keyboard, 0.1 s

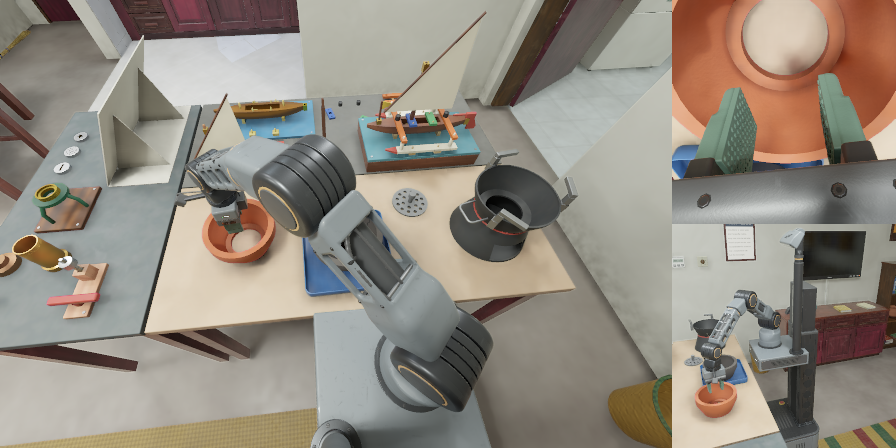R -272 617 407, -4 100 -1, -25 0 97, 46. Base. Head -5 57. Camera 738, 0 84 54, 100 0 0

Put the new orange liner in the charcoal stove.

> f8
